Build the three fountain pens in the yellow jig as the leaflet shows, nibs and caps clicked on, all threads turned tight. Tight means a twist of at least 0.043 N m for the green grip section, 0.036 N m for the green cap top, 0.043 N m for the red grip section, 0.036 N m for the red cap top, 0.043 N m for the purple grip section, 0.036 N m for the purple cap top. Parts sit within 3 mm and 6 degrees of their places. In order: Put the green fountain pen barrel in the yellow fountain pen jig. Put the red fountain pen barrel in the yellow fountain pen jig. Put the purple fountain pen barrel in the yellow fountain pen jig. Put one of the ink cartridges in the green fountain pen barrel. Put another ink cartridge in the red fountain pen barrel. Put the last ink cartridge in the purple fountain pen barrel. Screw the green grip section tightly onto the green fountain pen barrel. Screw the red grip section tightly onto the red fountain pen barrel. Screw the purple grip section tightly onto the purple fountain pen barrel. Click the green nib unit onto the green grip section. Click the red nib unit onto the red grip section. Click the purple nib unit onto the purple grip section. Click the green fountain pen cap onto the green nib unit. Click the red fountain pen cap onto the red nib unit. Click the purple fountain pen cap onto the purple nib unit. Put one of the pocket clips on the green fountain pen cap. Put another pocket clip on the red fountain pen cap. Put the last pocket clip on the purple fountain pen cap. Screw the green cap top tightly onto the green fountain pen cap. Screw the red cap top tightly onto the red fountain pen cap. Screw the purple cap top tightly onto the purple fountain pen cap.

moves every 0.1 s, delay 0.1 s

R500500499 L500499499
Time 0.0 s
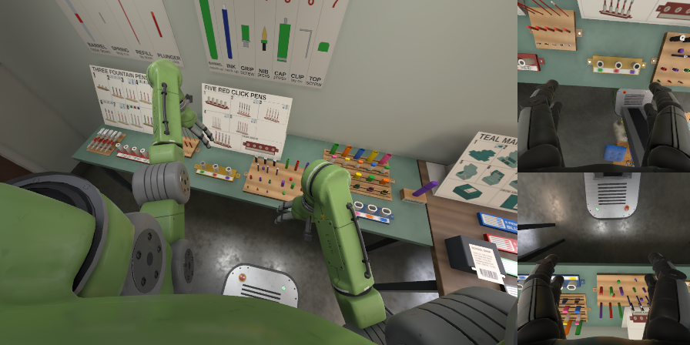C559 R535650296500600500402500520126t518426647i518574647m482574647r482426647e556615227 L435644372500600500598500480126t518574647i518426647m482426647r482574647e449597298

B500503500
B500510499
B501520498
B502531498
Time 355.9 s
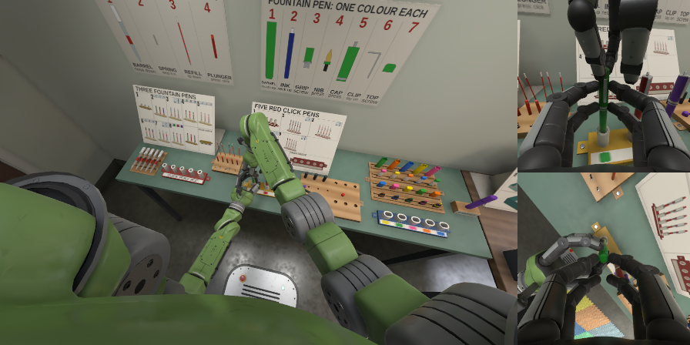C559 R497674356500600500569500573012t518486647i518514647m482511647r482488647e529612286 L493686358534502594594500466010t519513646i518487646m482487646r482513646e451645236

R494500495500552500500t500513495i500484493m500488494r500512494
R493499497501554500500i500485494r500509496
R492499499501553500500
R492499500500553500500
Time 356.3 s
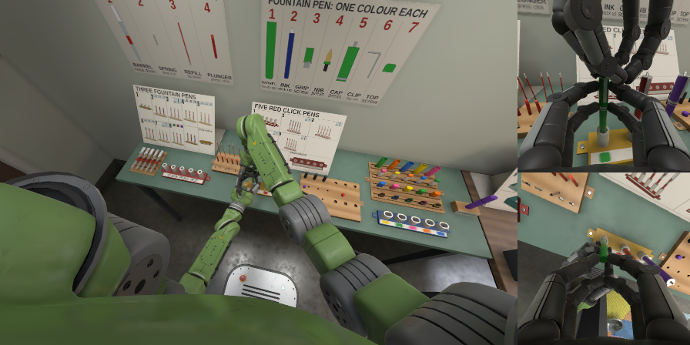C559 R494674355500600500600500502009t518488646i518513646m482505644r482493644e528615286 L493685358534502594594500466010t519513646i518487646m482487646r482513646e451645236

R493499501500554500500
R494499503500554500500
R495499504500553500500
R496499505501554500500
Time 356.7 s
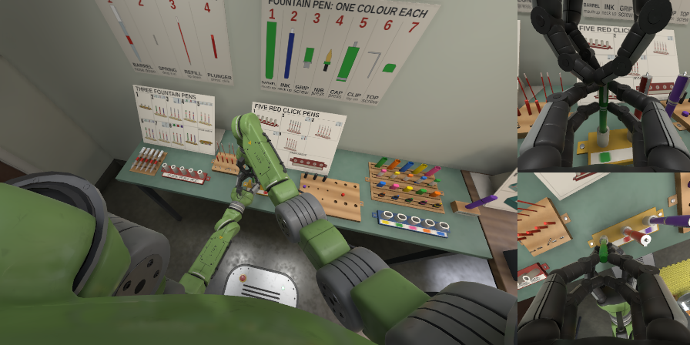C559 R491674356500600500578500438009t518488647i518513646m482505644r482493644e526615287 L493686358534502594594500466010t519513646i518487646m482487646r482513646e451645236

R497499506501554500500
R499499507500554501500
R501500507500554501500
R502499507500554500500
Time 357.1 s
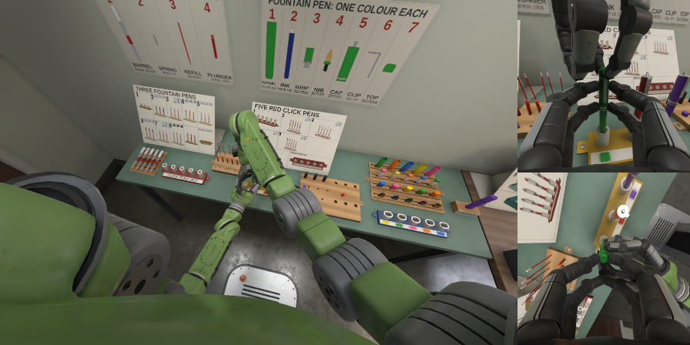C559 R489674359500600500500500400009t518488647i518513646m482505644r482493644e525614291 L493686358534502594594500466010t519513646i518487646m482487646r482513646e451645236

R504499506500554500500
R505499506500554500500
R507499505500554500500
R508499503500554500500
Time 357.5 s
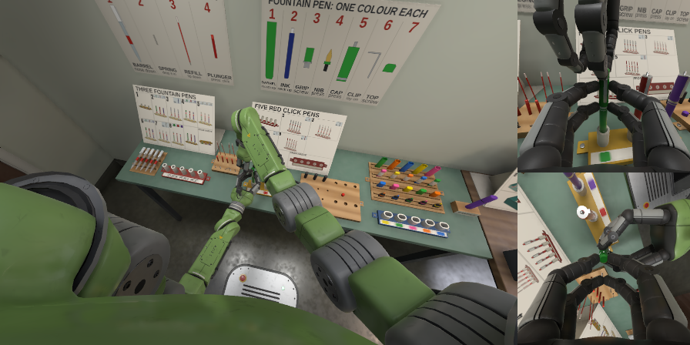C559 R490674362500600500436500423009t518488647i518513647m482505644r482493644e524613293 L493686358534502594594500466010t519513646i518487646m482487646r482513646e451645236

R508499501501554500500
R509499500500553500500
R509499499500554500500 Lt499493498i500509497m500509497
R509499498500553500500
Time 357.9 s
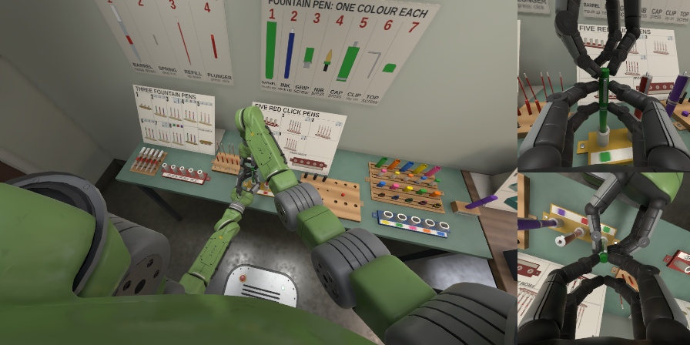C559 R494674364500600500400500502009t518488646i518513647m482505644r482493644e526614294 L493686358534502594594500466010t519513646i518487646m482487646r482513646e451645236

R508500495500553500500
R507500494500550500500t500508497i500488496m500494498r500505498 Li500511496
R505499495500533500500t500503499i500496498m500498499r500502499
R503499497500513500500t500499500i500501500m500501500r500499500
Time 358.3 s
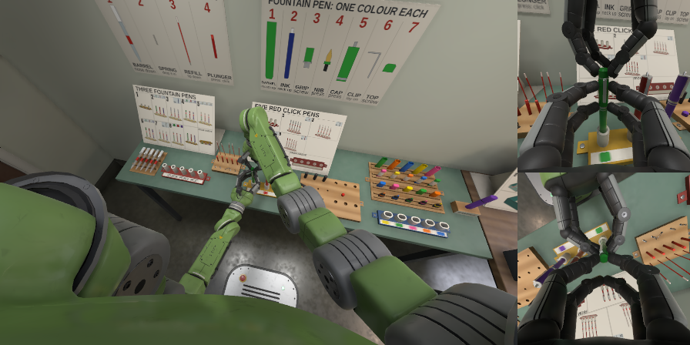C559 R497674363500600500428500569009t518488647i518513647m482506644r482493644e528617292 L493686358534502594594500466010t518512646i518486646m482487646r482512646e451645236

R501499499500503500500t500499500m500501500r500499500
R500499500500497500500t500498500i500501500m500502500r500498500
R497499501500478500500t500497500i500502500m500502500r500498500
R495499502500457500500t500495500i500505500m500507501r500494501
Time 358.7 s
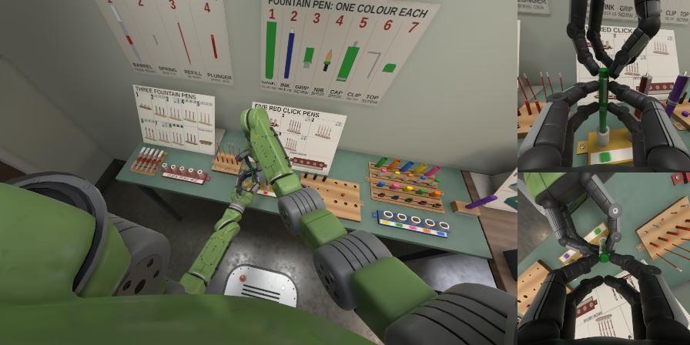C559 R497674363500600500428500569013t518486647i518516647m482507644r482491644e528617292 L493686358534502594594500466010t518512646i518487646m482487646r482513646e451645236

R493499502500448500500m500509502r500493502
R493499501500447500500i500502500m500508502r500493502
R492499500500446500500m500505501r500495501
R492499498500446500500m500503501
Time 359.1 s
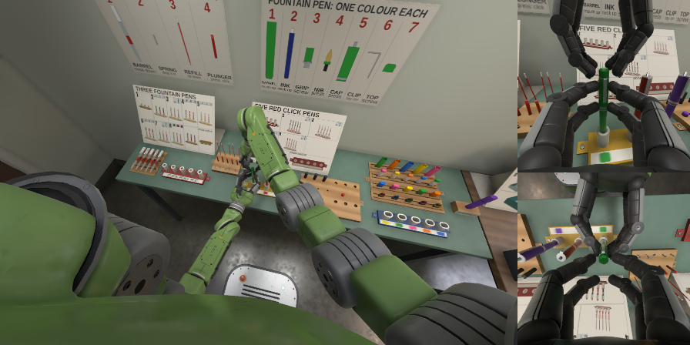C559 R494674364500600499400500501022t518482647i518520647m482516646r482484646e526613294 L493686358534502594594500466010t518512646i518487646m482487646r482513646e451645236

R493499496501446501500r500498501
R494499494500446501500
R495500493500447500500m500501500
R496499492500447500500
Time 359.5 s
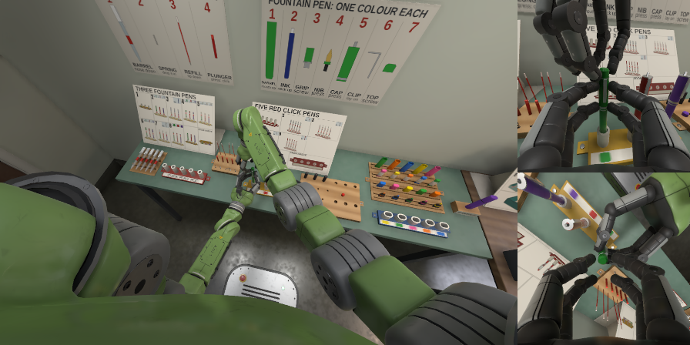C559 R491674363500600500423500436022t518481647i518519647m482518647r482482647e525613293 L493686358534502594594500466010t518512646i518487646m482487646r482513646e451645236

R497499491500446500500
R498499491500446500500
R501500490500446500500
R503499490500446500500
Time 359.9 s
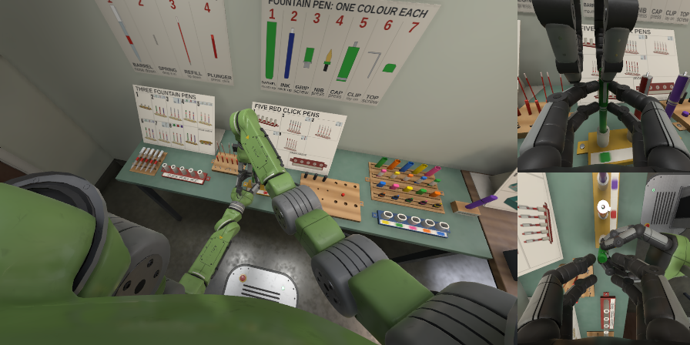C559 R489674360500600500492500400022t518481647i518519647m482519647r482481647e524614291 L493686358534502594594500466010t518512646i518487646m482487646r482513646e451645236

R504499491500447500500
R504499492500446500500
R506499493500446500500
R507499494500446500500
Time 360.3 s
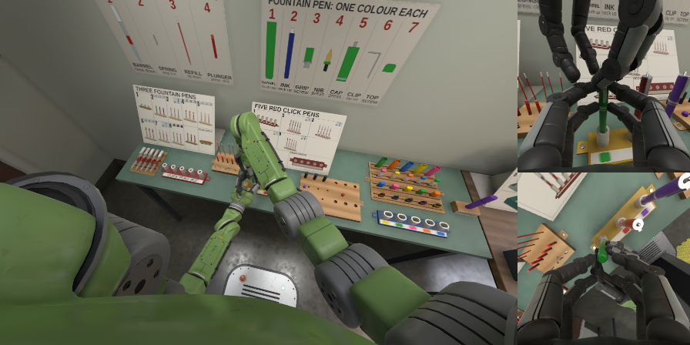C559 R490674356500600500566500425022t518481647i518519647m482519647r482481647e526615288 L493686358534502594594500466010t518513646i518487646m482487646r482513646e451645236

R509500495500446500500
R509500497500447500500
R509499499500446500500
R509499500500446500500
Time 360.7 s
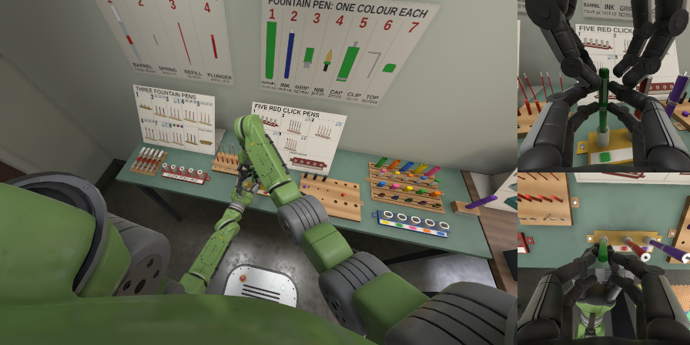C559 R494674355500600500600500504022t518481647i518519647m482519647r482481647e528615285 L493686358534502594594500466010t518513646i518487646m482487646r482513646e451645236

R509500502500446500500
R507499503500449500500
R505499502500467500500
R502499500500486500500
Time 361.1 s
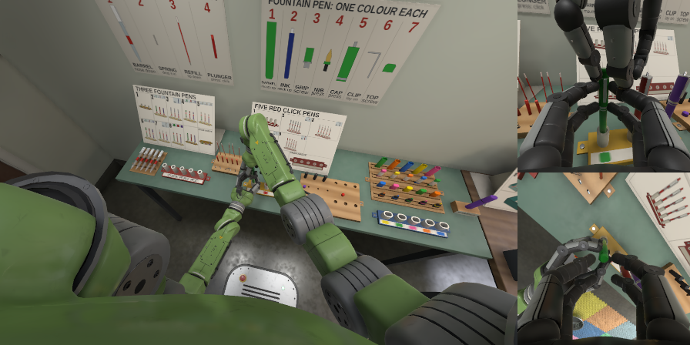C559 R497674356500600500575500566022t518481647i518519647m482519647r482481647e529613286 L493686358534502594594500466010t518513646i518487646m482487646r482513646e451645236

R501499499
hold
hold
hold
